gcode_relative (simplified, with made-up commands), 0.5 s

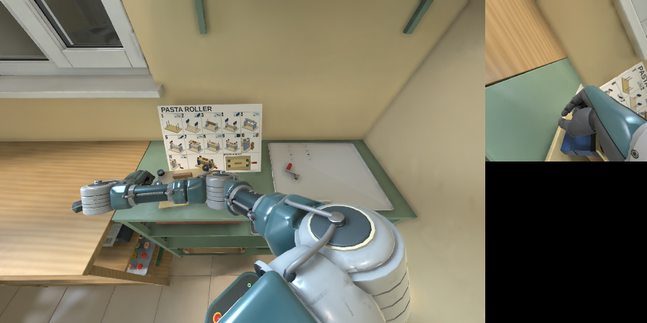R 602 34 52, -1 -29 -96, 92 -38 11, 0, tips 15 37 125, 16 57 126, 6 43 74, -10 40 66, -21 39 59. Base. Head -39 50. Camera 114 -49 619, 50 -40 -77, -63 -78 0

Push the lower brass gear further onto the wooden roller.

G91 G1 X2.8 Y3.2 Z-14.9 A-0.8 B-0.7 C-2.5 S0.0
